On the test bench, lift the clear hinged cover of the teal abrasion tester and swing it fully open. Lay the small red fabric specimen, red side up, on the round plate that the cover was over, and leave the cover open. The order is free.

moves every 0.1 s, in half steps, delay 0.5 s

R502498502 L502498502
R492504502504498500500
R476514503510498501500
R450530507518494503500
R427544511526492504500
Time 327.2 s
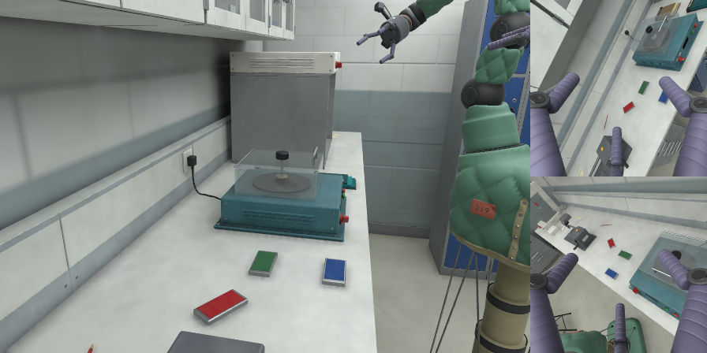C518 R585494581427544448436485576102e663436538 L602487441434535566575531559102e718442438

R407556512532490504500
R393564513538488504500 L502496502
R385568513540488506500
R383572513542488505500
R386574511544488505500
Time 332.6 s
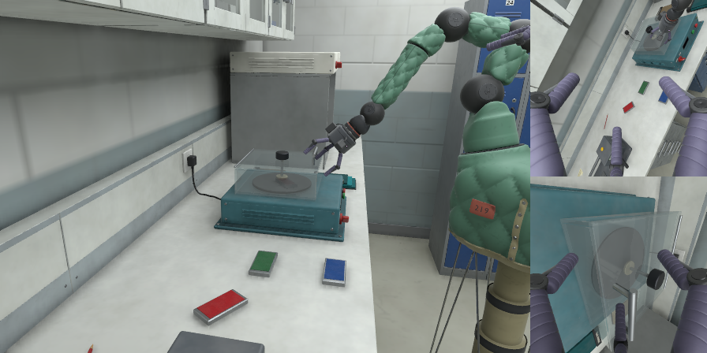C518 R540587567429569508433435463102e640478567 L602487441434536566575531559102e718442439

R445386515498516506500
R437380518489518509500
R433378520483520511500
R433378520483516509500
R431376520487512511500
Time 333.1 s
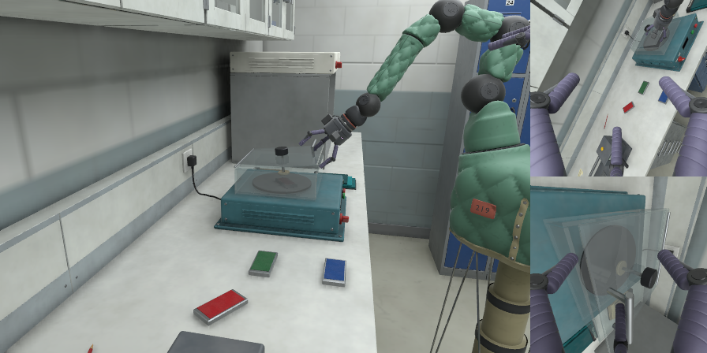C518 R535574568429569514431436467102e636468569 L602487440434535566575531559102e718442438

R427382521
R423388519498504508500
R417392519502500508500
R411400518506496508500
R403404516512492507500
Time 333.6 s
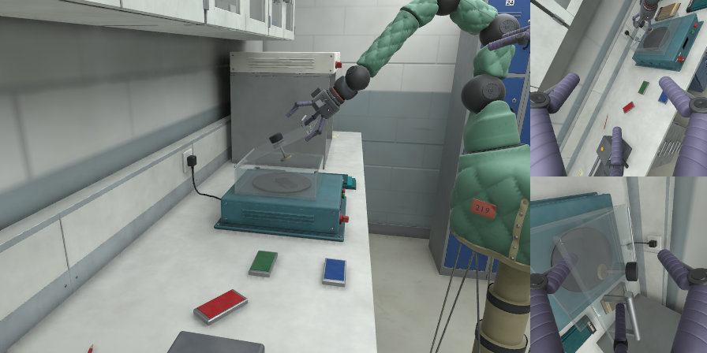C518 R523551572427567515432429482102e634456572 L602487441434535566575531559102e718442438

R397410514518488505500
R392420511522484505500
R390428507522484505500
R386438507516488507500
R384448509510492507500
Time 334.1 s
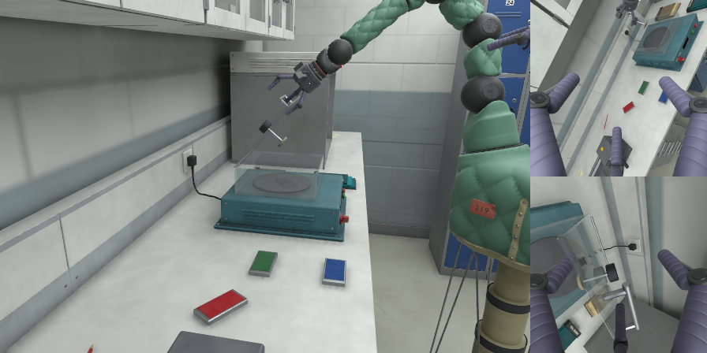C518 R505532575424563516435428477102e627449574 L602487441434536566575531559102e718442439

R383462513506496508500
R385472515504498508500
R399484516502500508500
R415490515500500508500
R435494512
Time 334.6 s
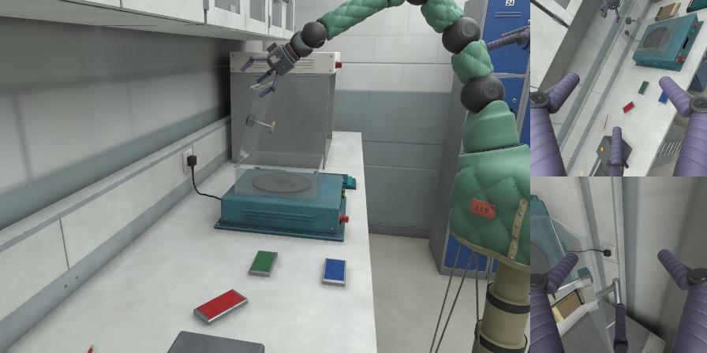C518 R484520577421559517439430463102e613452573 L602487441434536566575531559102e718442439

R451496511500500506500
R472496506
R488496503
hold
hold
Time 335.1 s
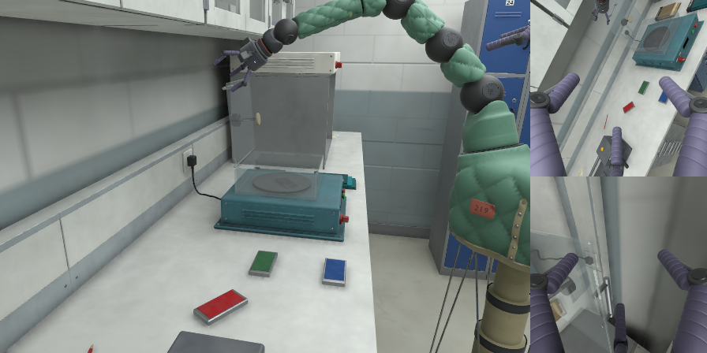C518 R462518580419556517442428462102e598463571 L602487441434536566575531559102e718442439

hold
R514490497498500502500
R535484490498498500500
R567480474494496498500
R591484452492492497500 L508496500
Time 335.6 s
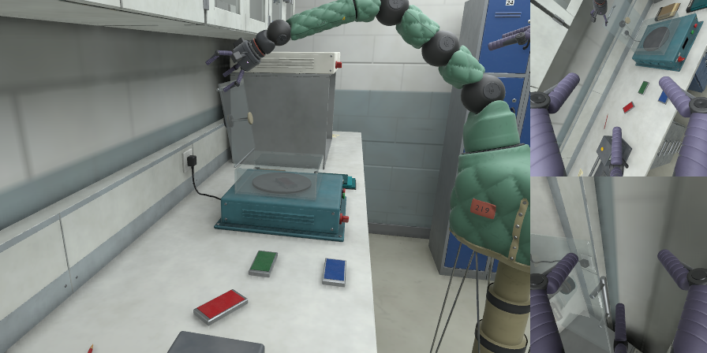C518 R460518581419555517443428461102e595466571 L602487441434535566575531559102e718442439

R589500422490490495500
R572526397490488493500
R541552379489488491500
R518566373489488491500
R506570371490490493500
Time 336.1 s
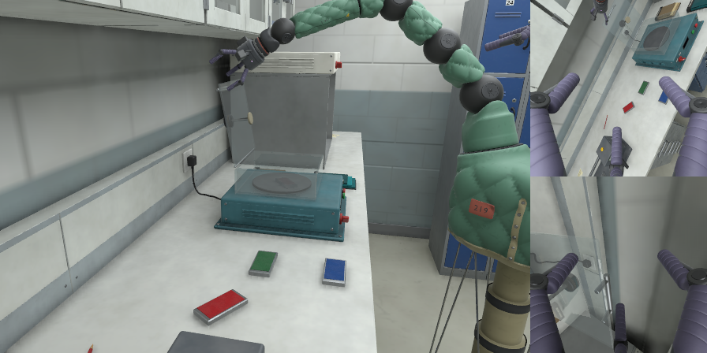C518 R467516578419556514443427462102e603459571 L601487441434536566575530559102e718442439

R506570373490490495500
R508568373490490495500
R508568373492488495500
R506568371492488495500
R504568372492490495500
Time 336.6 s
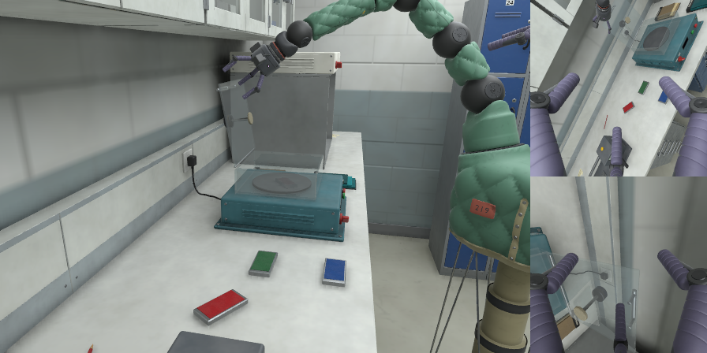C518 R476527552421562503442428463102e605457567 L602487441434536566575530559102e718442439

R504570372490490495500
R504568373490490495500
R504568375490490495500
R504568375490490495500
R504566373490490495500
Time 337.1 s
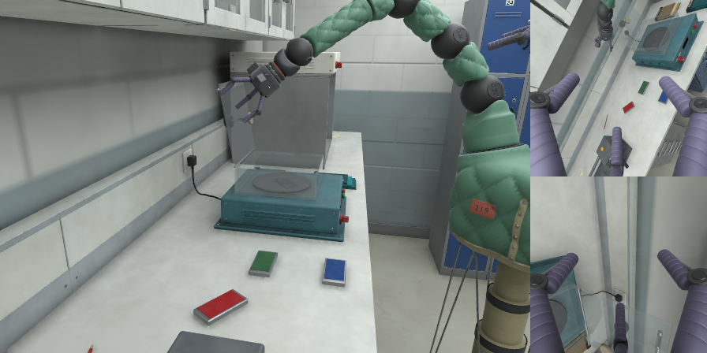C518 R476541526424565493442428463102e598463559 L602487441434536566575531559102e719442439

R506570373490488493500
R504568373490488495500
R504568373490488495500
R504568373490490495500
R504568373490490495500
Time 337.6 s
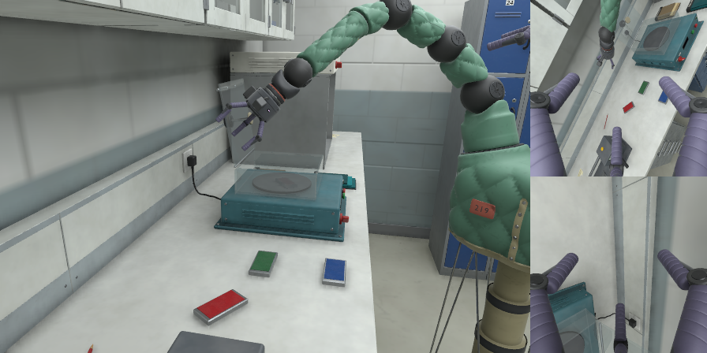C518 R476556501428567483441428464102e590472547 L602487441434536566575531559102e719442439

R504568375492490495500
R506568375492490495500
R505564381492490495500
R505560387490490497500
R504550408492492497500
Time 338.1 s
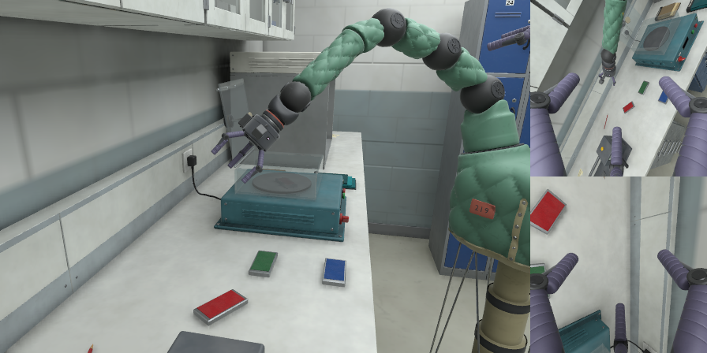C518 R476569477432569474440428465102e582484534 L602487441434536566575531559102e719442439

R506538428494494498500
R503520458496496498500
hold
R504500496
R504498502
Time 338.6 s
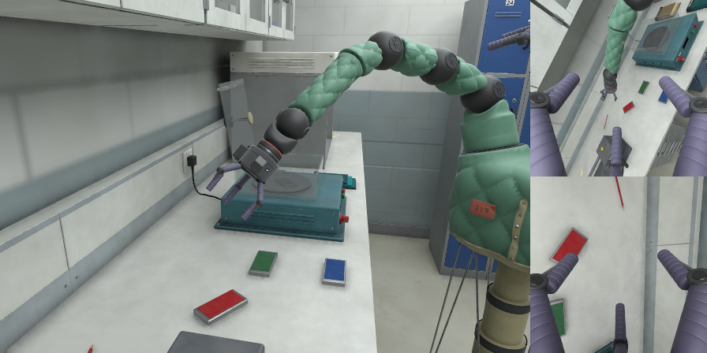C518 R477584452437570466440428465102e578499520 L602487440434536566575531559102e719442439

hold
hold
hold
hold
hold
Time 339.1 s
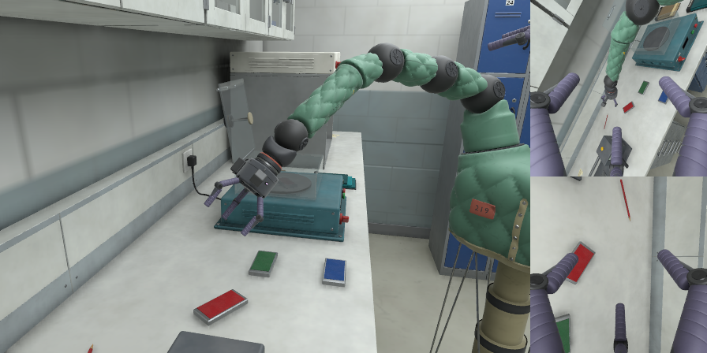C518 R477586447438570464440428465102e578504516 L602487441434535566575531559102e719442439

hold
R504500504 L502500502
R504510504e500520498 L502510502e494516496
R504524504e500536498 L502526502e494532496
R504542502e500554498 L502544502e494548496
R506558502e500566496 L502558502e492556495
R504564502e498570496 L502564502e492558495
R504564502e498570496 L502564502e492558495
R502556502e498566496 L504558502e494558496
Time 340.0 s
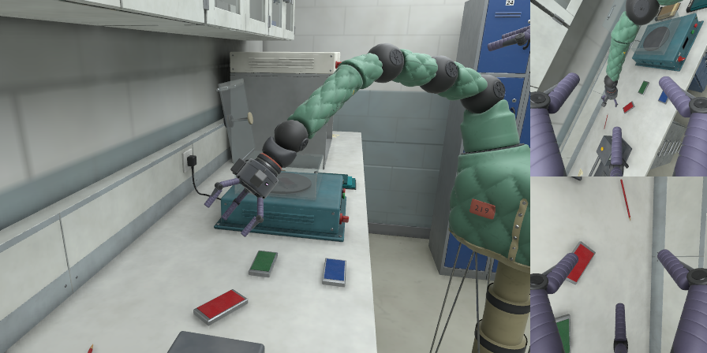C518 R477587448438570464440428465102e578506516 L602488440434535566575531559102e719443439

R504554502e500564496 L504554502e494556496
R504548502e500558498 L504548502e494554496
R504548502e500560498 L502548502e494554496
R504548502e500560498 L502550502e494556496
R504552502e500562496 L502552502e494558496
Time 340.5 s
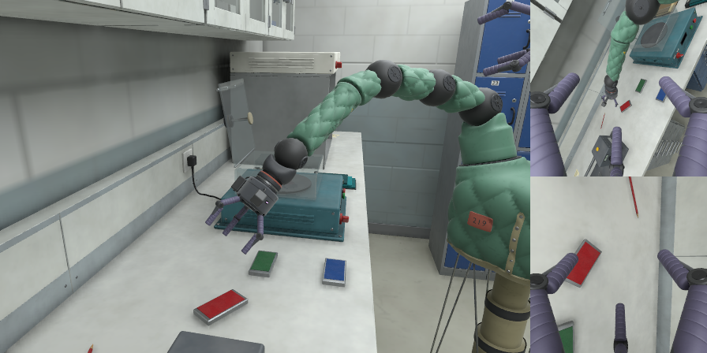C518 R477600448438570464440428465102e578518516 L602500440434535566575531559102e718455439

R504550502e500560498 L502552502e494556496
R504544502e500556498 L502546502e496556498
R504534502e502548498 L502534502e496550498
L502518502
R504504502
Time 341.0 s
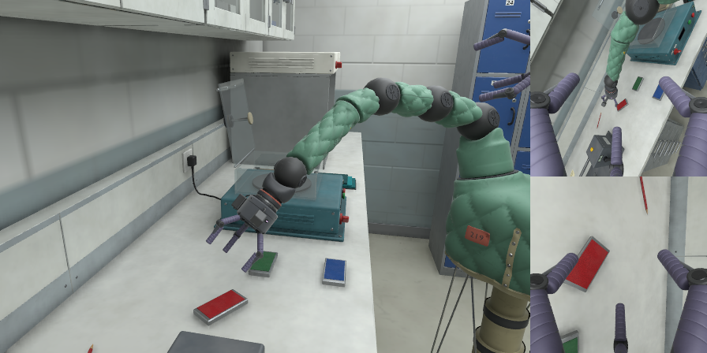C518 R477611448438570464440428465102e578529516 L602511440434535566575531559102e718466439

hold
hold
hold
hold
R502500502
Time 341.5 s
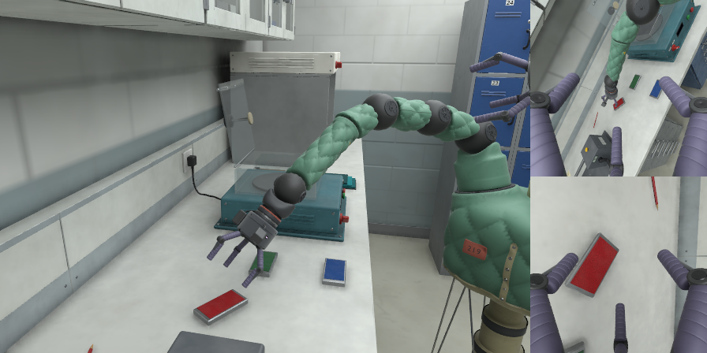C518 R477619448438570464440428465102e578537516 L602519440434535566575531559102e719474439

R496512498
R488530493
R477552487
R473566486
R475564488
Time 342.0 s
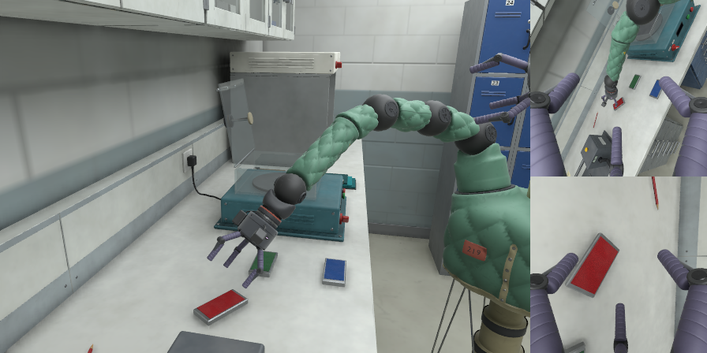C518 R477619448438570464440428465102e578537516 L602519440434535566575531559102e719474439

R483556491
R492544495
R498534498
R500522500
hold
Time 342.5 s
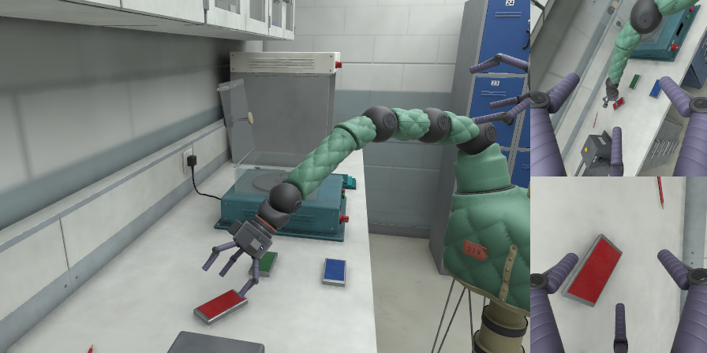C518 R473627446438570464439429465102e577550512 L602520440434536566575531559102e719474439

hold
R504496502500500502469
hold
hold
hold
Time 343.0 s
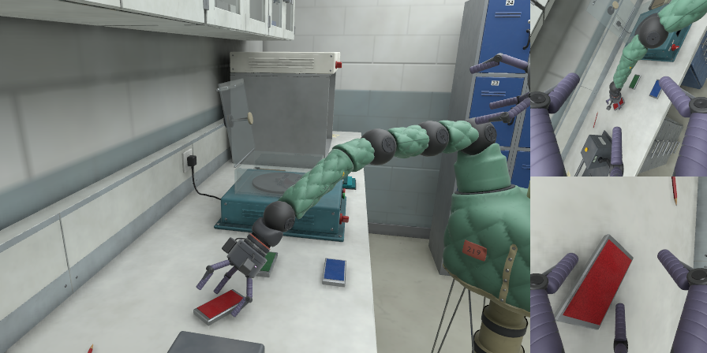C518 R470636444438570464440429465102e577560510 L602519440434535566575531559102e719474439

hold
hold
R504496504
hold
hold
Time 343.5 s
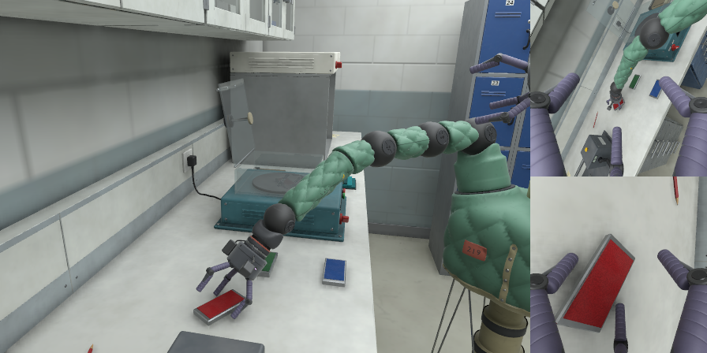C518 R470637444438569464440428465100e577560510 L602519440434535566575531559102e719474439

hold
R504476506500502500460
R507458510
R512436529500506500500
R519428551500510500500
R527422576500514500500
R532418594500516500500
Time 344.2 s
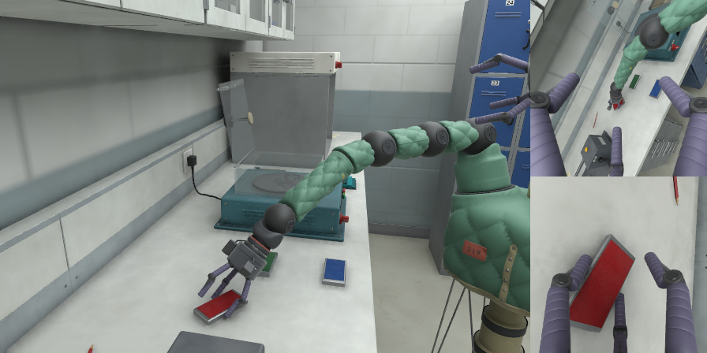C518 R470637444438569464440428465075e577560510 L602520440434535566575531559102e719474439

R537414606500518500500
R539412612500520500500
R539410614500520500500
R539410616500522498500
R537410616500522498500
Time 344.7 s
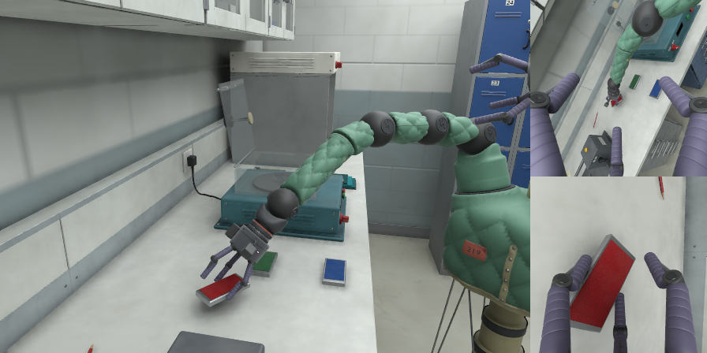C518 R472625453436569467438428468074e577540518 L602519440434535566575531559102e719474439

R537410616500522498500
R537412616500522500500
R537412616502520500500
R537416618502520500500
R538422622502522498500
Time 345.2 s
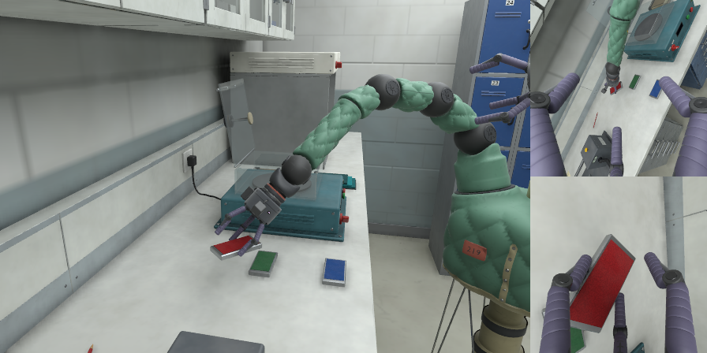C518 R479607475432569476435427477074e585518533 L602520441434535566575531559102e719474439

R538430626500522498500
R540436628500522498500
R540444632500522500500
R542452636500522500500
R543462640500524500500
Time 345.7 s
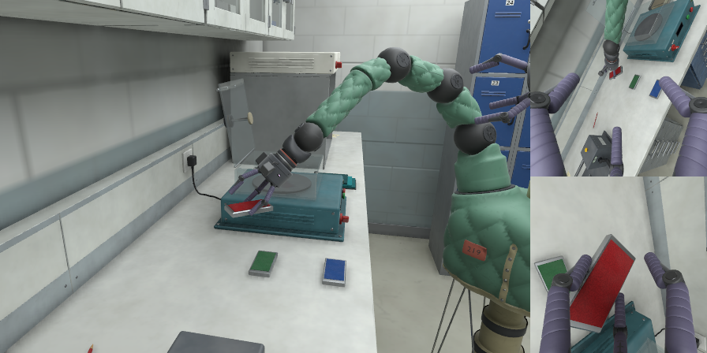C518 R486590498429569486433427487074e596502547 L602520441434535566575531559102e718474439

R543470640500522498500
R545480640502522498500
R545488642502522498500
R545494642502522500500
R545498642500522500500
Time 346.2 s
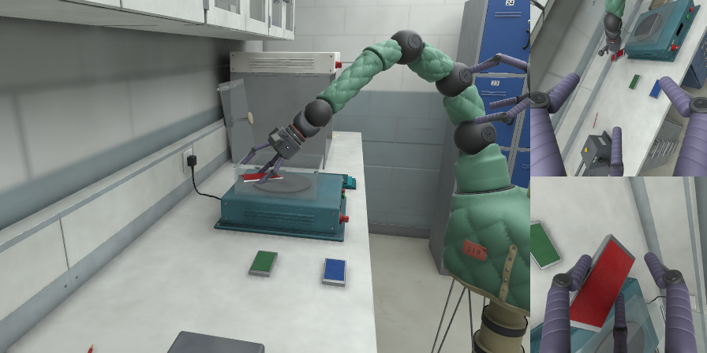C518 R494579524428569496431427497074e608491560 L602520441434536566575531559102e718474439

R545498640500522500500
R545498640500522500500
R544504636500520500500
R540514632502520500500
R531534614502516500500
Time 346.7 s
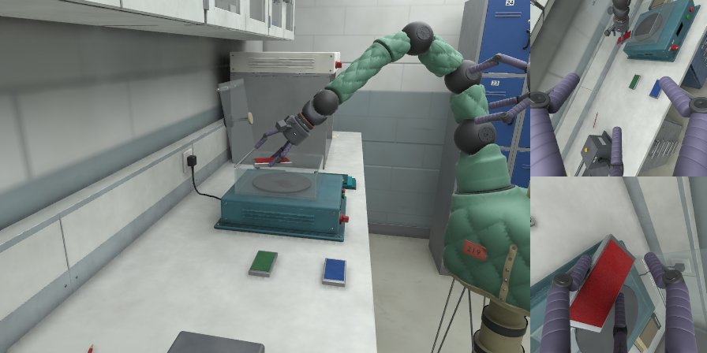C518 R503576553428569507431428507074e619487569 L602520441434536566575531559102e718474439

R522556591
R510574564500506500500e488560505
R505586544e484572501
R500580528500502500500
R501566520
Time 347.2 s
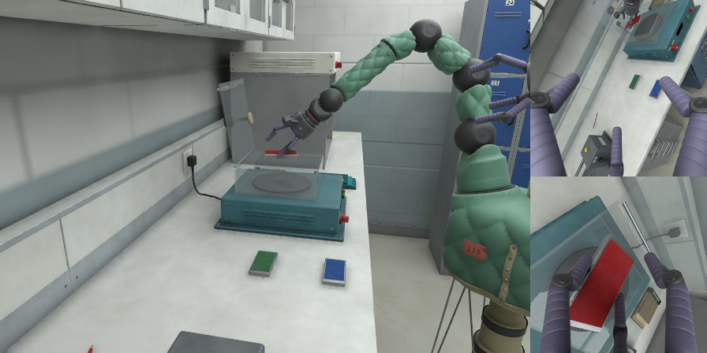C518 R511579583430569518433428518074e625486575 L602519441434536566575531559102e718474439

R501540512
hold
hold
hold
hold
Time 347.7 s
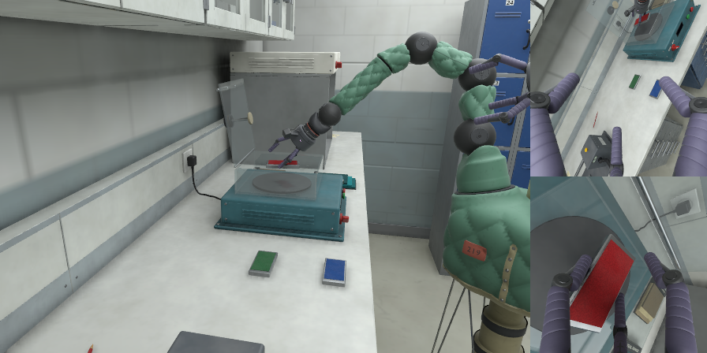C518 R512594592431569520433428520074e622498575 L602520441434536566575531559102e718475439

hold
hold
R502494496
hold
R502494496
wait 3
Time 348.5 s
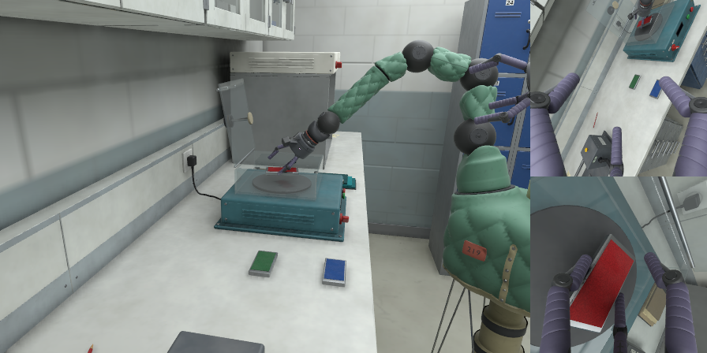C518 R512598594431569520433428520074e622501575 L602520441434536566575531559102e718475439

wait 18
R504508500
R504522500
R504532500
R502530500
R502524500
R504518500500500500518
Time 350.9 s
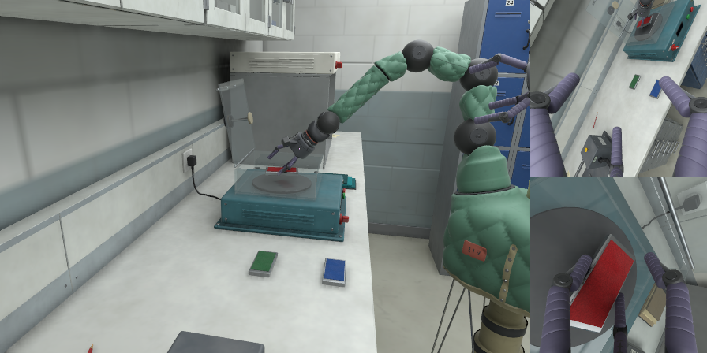C518 R511598593431569520433428520074e622501575 L602520441434536566575531559102e718475439

R504510500
hold
hold
hold
hold
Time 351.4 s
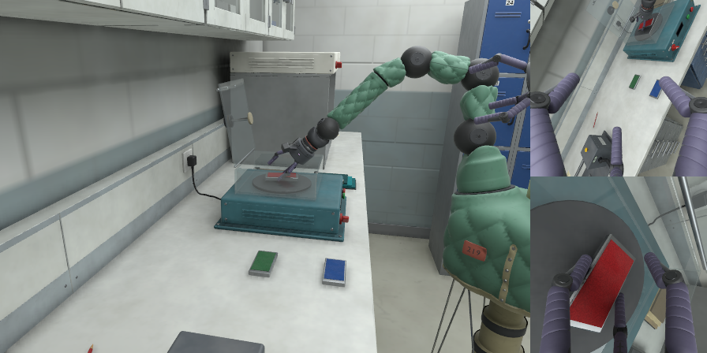C518 R511604593431569520433428520074e621506574 L602520441434536566575531559102e718475439

hold
hold
hold
hold
hold
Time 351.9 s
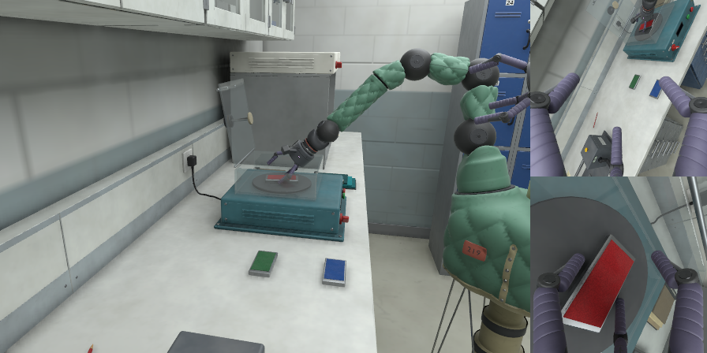C518 R511605593431570520433428520092e621507574 L602520441434536566575531559102e718475439

R504498500
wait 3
R508480498
R514460497
R516434495
R518416495
R520398495
R528384492500500500510
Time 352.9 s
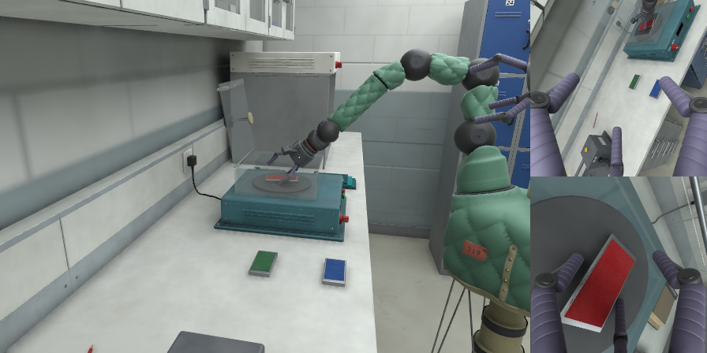C518 R512606593431570520433428520092e621507574 L602520441434536566575531559102e718475439

R545382489
R565388482
R591408476
R607428473
R614446471
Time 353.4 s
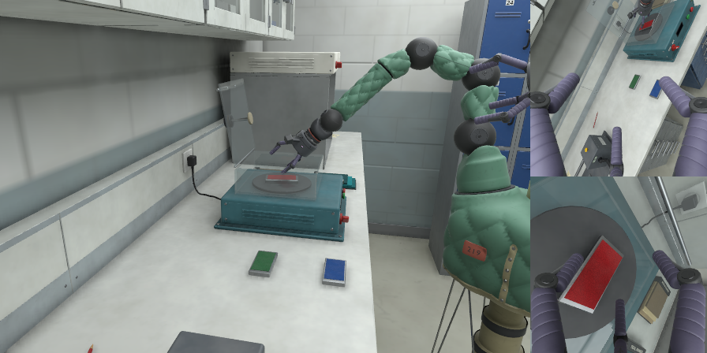C518 R514591592431569520434428520092e626493575 L602520441434536566575531559102e718475439

R610456471
R595466476
R573476483
R545486489
hold
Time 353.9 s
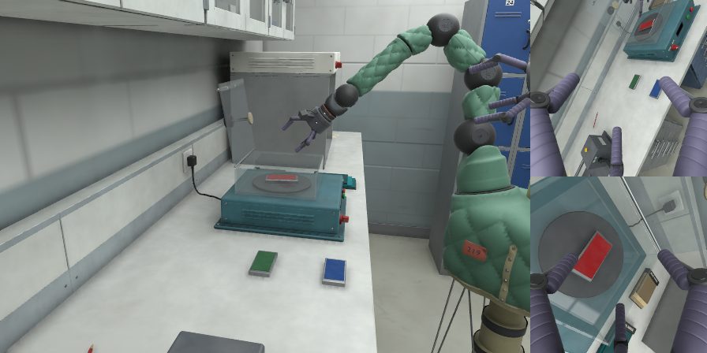C518 R532571588431569521434428520102e645478574 L602520441434536566575531559102e718475439

hold
hold
hold
hold
hold
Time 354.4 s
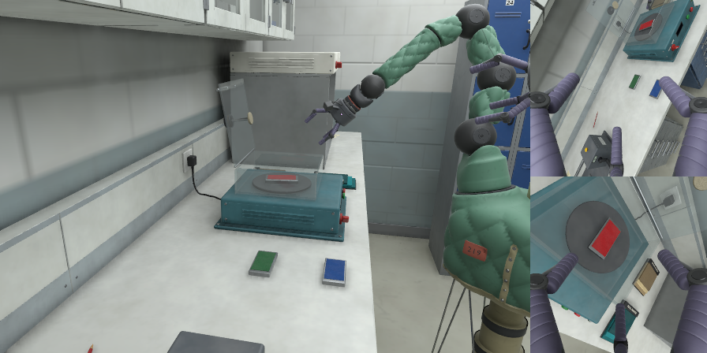C518 R545567584431569521434428520102e659475572 L602520441434536566575531559102e718475439

hold
hold
hold
hold
hold
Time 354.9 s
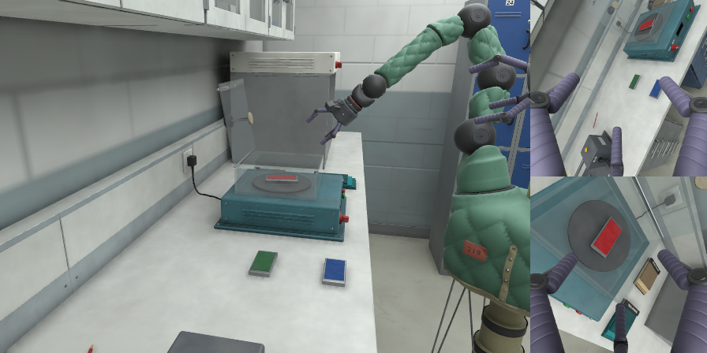C518 R545567584431569520433428520102e659474572 L602520441434536566575531559102e718475439

hold
hold
hold
hold
hold
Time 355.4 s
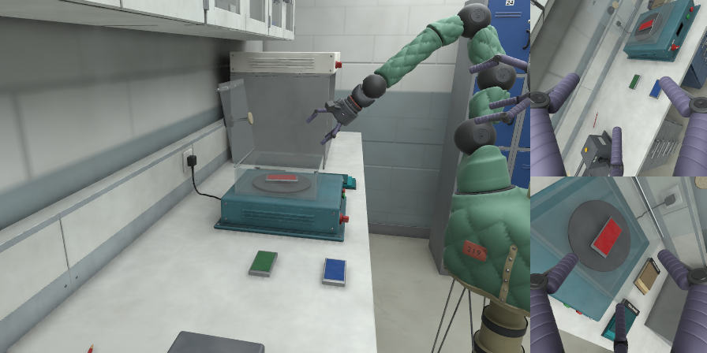C518 R545567584431570520433428520102e659474572 L602520441434536566575531559102e718475439

done
